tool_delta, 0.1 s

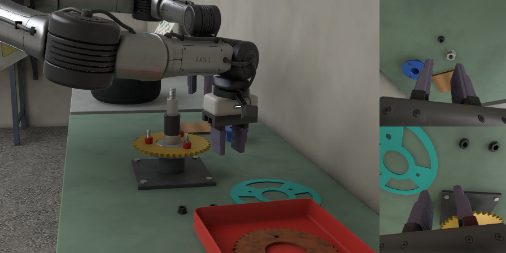R 84 305 968, -1 100 2, -90 0 -43, 34. L 33 256 1288, 0 100 0, -95 0 32, 30. Base. Camera 418, 1 27 96, 100 -3 0

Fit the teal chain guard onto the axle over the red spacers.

R539486523500502477500 L500500500 B500500500
